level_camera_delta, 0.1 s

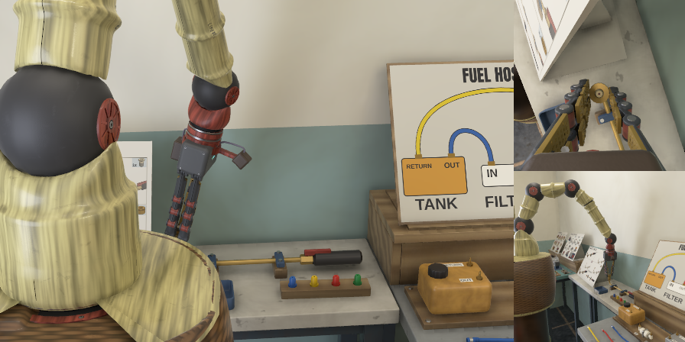R -145 637 1368, -26 97 5, 22 1 98, 27. Camera 748, 0 36 93, 100 1 0

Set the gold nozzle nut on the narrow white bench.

R499501501501448500473
